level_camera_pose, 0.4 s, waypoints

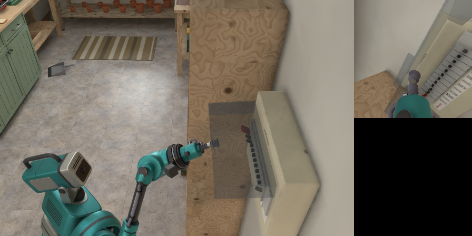R 97 547 554, 86 -50 -3, 36 66 -66, 40. Camera 2122, 0 65 76, 100 1 0
R524637388586450497536566434040

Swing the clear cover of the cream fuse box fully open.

R527629388583444497540564434040
